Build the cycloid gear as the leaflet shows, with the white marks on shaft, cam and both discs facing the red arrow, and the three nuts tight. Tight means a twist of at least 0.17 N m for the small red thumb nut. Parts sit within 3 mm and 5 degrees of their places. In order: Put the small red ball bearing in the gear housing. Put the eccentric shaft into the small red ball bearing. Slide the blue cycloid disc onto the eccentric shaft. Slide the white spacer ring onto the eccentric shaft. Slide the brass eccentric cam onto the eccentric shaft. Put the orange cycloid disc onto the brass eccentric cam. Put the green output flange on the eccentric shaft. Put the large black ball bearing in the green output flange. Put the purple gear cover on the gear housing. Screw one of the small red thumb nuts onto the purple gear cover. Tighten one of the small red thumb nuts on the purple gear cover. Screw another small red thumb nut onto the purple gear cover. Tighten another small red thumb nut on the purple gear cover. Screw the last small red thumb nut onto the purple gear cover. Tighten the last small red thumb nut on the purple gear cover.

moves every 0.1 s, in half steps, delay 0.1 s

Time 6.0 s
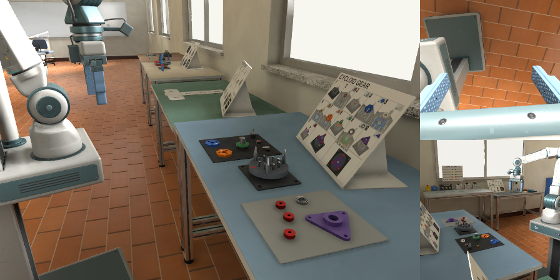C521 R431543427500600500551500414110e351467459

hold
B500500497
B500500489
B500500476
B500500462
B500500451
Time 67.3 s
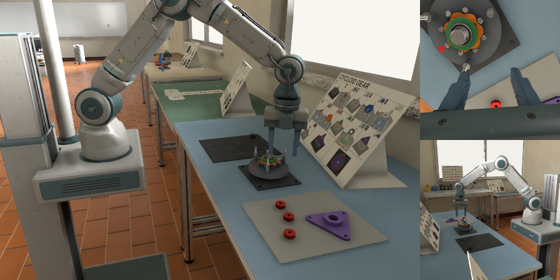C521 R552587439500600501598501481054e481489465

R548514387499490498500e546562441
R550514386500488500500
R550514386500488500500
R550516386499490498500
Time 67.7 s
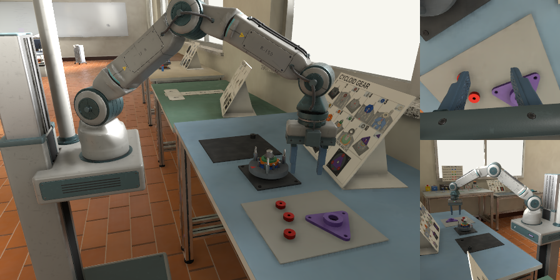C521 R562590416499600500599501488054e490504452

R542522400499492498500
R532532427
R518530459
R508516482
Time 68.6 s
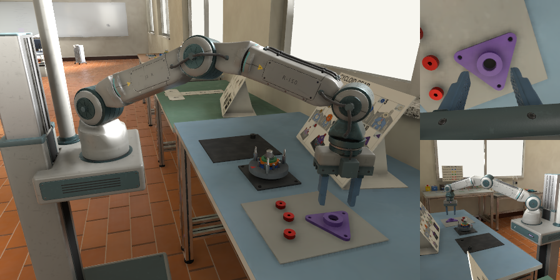C521 R570596397500600500600500493054e495520440

hold
R501500502
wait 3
R499526498
R497552499
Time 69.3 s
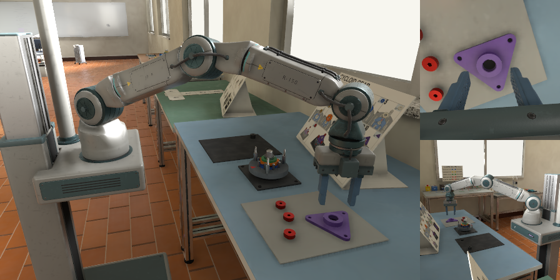C521 R570596397500600500600500493054e495520440

R497562499
R499548498
R499526498
hold
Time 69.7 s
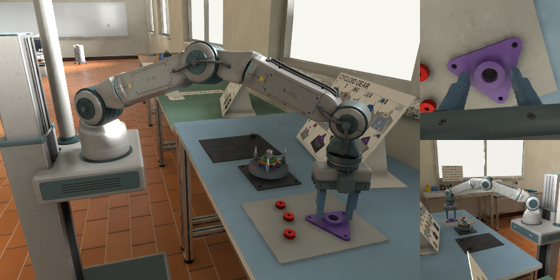C521 R570606397500600500600500493054e497524439

hold
hold
hold
R501500502500500500460
R501500502500500500460
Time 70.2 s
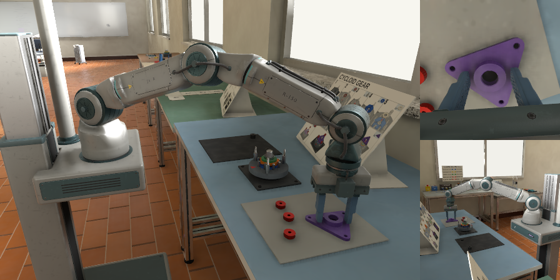C521 R570607397500600500600500493054e497525439

R500500500500500500460
R500500500500500500490
R500494500500500500490
R500470500500500500490
R497442503
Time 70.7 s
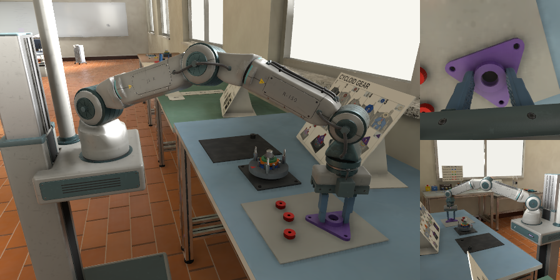C521 R570607397500600500600500493041e496524439

R489424526500502500500
R477424552500506500500
R467442580498512501500e472406567
R460462595500518500500e470410576
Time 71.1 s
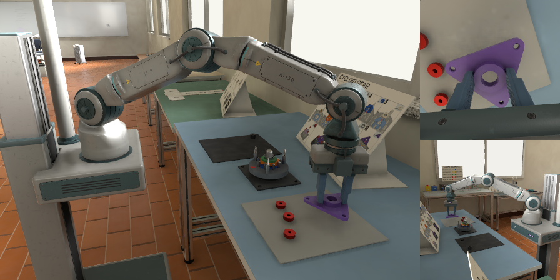C521 R568595402500600500600500491041e493514443

R455476605501524502500e466418578
R455476605501524502500
R455476605500524500500
R455476605500524500500
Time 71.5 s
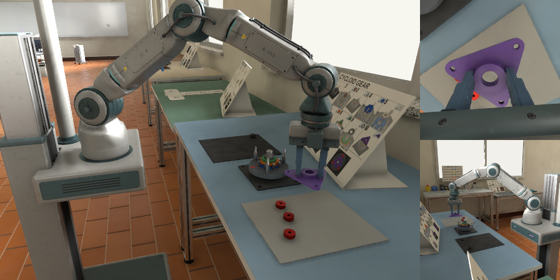C521 R558588424500600500597500475041e484494462

R455476605501524502500
R455476604501524502500
R455478605501524502500
R456484601500522500500
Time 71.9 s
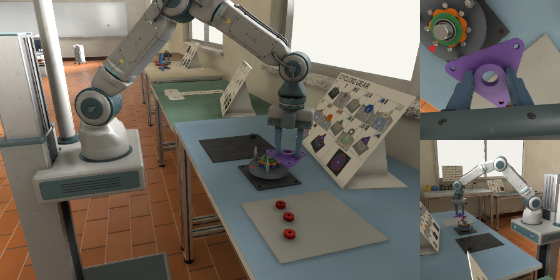C521 R550584443500600500592500460041e477486471

R466504578
R480524547
R493524520
R498512507
